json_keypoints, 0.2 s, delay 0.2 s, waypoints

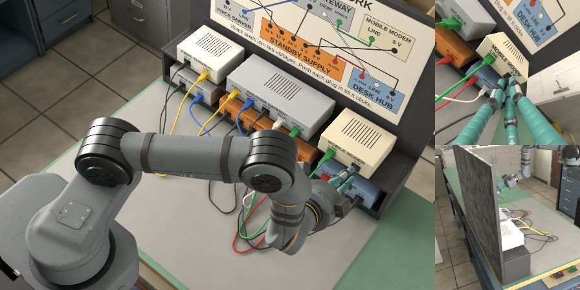R 657 -263 162, 94 -1 -35, 35 0 94, 14. Base. Camera -143 -462 1257, 48 36 -80, 63 -77 4
{"arm": {"points": [544.2, -261.4, 204.5, 650.6, -262.8, 146.5, 662.5, -262.8, 178.0]}, "base": [0.0, 0.0, 0.000]}

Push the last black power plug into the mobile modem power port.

{"arm": {"points": [550.8, -261.5, 203.0, 660.2, -262.8, 152.6, 667.0, -262.8, 171.6]}, "base": [0.0, 0.6, 0.000]}
